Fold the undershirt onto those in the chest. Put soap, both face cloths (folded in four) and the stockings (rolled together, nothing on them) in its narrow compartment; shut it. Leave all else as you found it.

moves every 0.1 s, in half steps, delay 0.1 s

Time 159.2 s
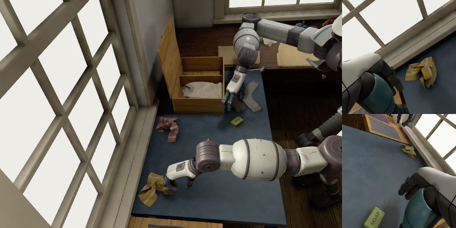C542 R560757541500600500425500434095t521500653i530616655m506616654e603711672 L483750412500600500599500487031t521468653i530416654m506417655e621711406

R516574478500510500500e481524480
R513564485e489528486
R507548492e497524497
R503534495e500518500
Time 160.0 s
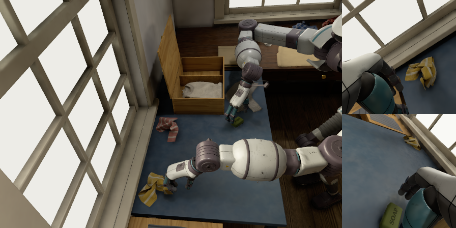C542 R563775536500600500421500439095t521500653i530616655m506616654e599718667 L483750412500600500599500487031t521468653i530416654m506417655e621711406

R500498500
hold
R500500500t500501500i500499500m500498500
R500508500t500504500i500496500m500495500
R498516500
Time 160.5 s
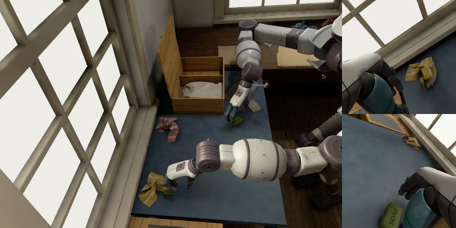C542 R563775536500600500421500439095t521500653i530616655m506615654e599718667 L483750412500600500599500487031t521468653i530416654m506417655e621711406

R498528500498500502500t500504500i500496500
R498534500t500503500
R498536500t500509500i500495500m500497500
R498532498t500501500i500499500m500499500
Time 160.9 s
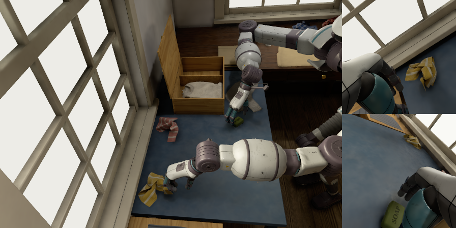C542 R563780536499600500420499439086t521504653i530611655m506611654e599721667 L483750412500600500599500487031t521468653i530416654m506417655e621711406

R498528500
R500520500498500502500t500497500m500501500
hold
R500504500
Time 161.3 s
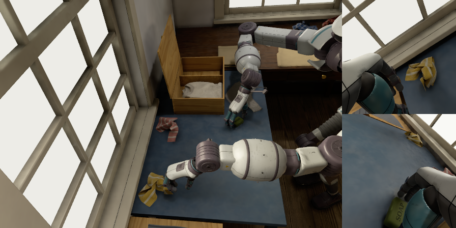C542 R562785536499600499420499439083t521506653i529610655m506610654e600724667 L483750412500600500599500487031t521468653i530416654m506417655e621711406

hold
R500500500
hold
Rt500503500i500497500m500496500
Rt500506500i500493500m500493500
Rt500509500i500490500m500490500
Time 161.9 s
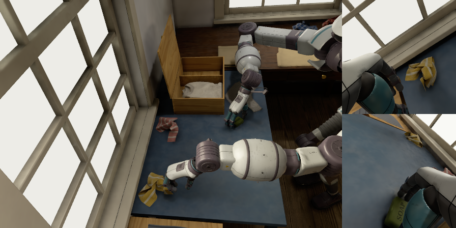C542 R562786536498600499420498439082t521506653i529610655m506610654e600724668 L483750412500600500599500487031t521468653i530416654m506417655e621711406

Rt500511500i500489500m500489500
Rt500510500i500489500m500490500
Rt500509500i500495500m500495500
Rt500503500i500498500m500499500
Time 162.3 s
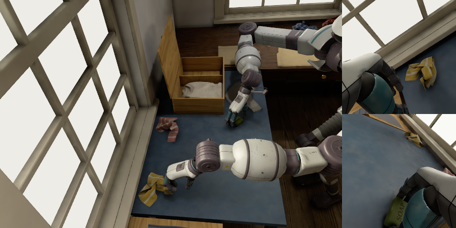C542 R562786536498600499420498439062t521515654i529598655m506598655e600724668 L483750412500600500599500487031t521468653i530416654m506417655e621711406

Rt501514499i500493499m500497499
Rt501523497i500486498m500493498
Rt501526496i500484497m500492498
Rt501527495i500482497m500489498
Rt502527495i500482497
hold
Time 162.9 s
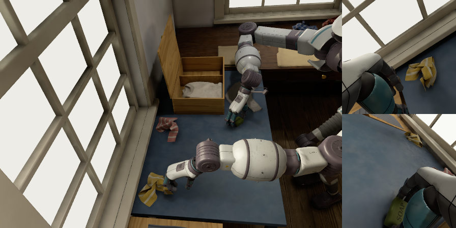C542 R562786536498600499420498439060t521517653i530597655m506598654e600724668 L483750412500600500599500487031t521468653i530416654m506417655e621711406

hold
R500484500500498500500
R502466502e501478504
R503444505500496500500
R505428511500494500500
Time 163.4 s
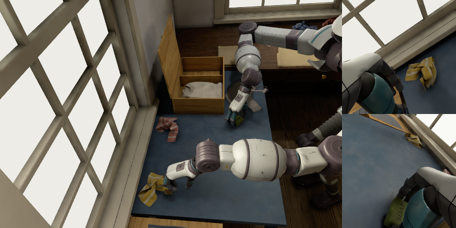C542 R562783536498600499421498439060t522517653i530597655m506597654e600722668 L483750412500600500599500487031t521468653i530416654m506417655e621711406

R503416522500490498500
R499410533500486498500
R498414548500484500500
R497420558500480500500
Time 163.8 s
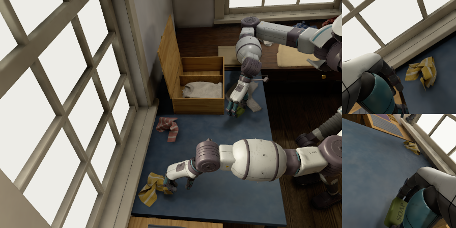C542 R563767540499600499425498434060t522517653i530597655m506597654e604715672 L483750412500600500599500487031t521468653i530416654m506417655e621711406

R497428568500478500500e565464555
R495438577500478498500e572470556
R492450586500478498500
R490462592500478498500
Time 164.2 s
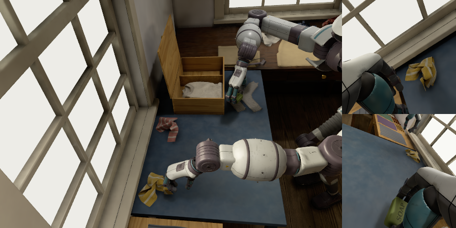C542 R563752553498600499436498424060t522517653i530597655m506597654e616709683 L483750412500600500599500487031t521468653i530416654m506417655e621711406

R486472595500478500500
R482478596500478500500
R480480597500480498500
R478482597502482498500
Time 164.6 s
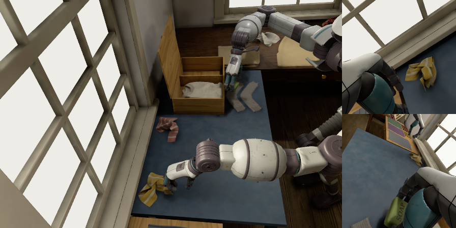C542 R561746572498600498448498414060t522517653i530597655m506597654e632708692 L483750412500600500599500487031t521468653i530416654m506417655e621711406

R477484597502484500500
R477488597502484500500
R477488597500484498500
R478490597500484498500
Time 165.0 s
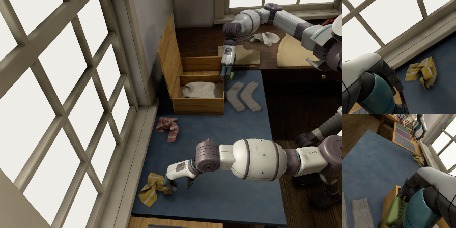C542 R557743591499600498459498409060t522517653i530597655m506597654e643708697 L483750412500600500599500487031t521468653i530416654m506417655e621711406

R478494597502484500500
R478496597502484500500
R480498597502486500500
R480502597502486500500
